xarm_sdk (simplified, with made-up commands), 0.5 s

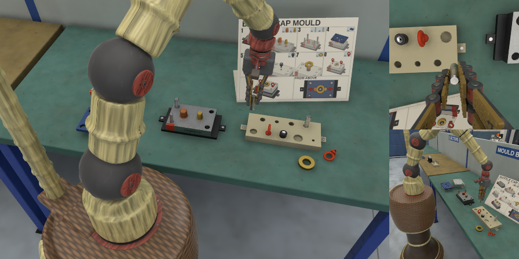R 609 -33 984, 0 0 -100, -40 91 0, 14. Base. Camera -203 -402 1807, 53 40 -75, 59 -81 -2
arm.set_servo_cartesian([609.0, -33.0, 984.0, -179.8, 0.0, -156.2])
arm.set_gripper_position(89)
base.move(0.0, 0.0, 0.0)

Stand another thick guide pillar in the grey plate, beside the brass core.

arm.set_servo_cartesian([556.3, 73.7, 976.0, -180.4, 0.0, -156.2])
arm.set_gripper_position(2)
base.move(0.2, -0.1, 0.0)
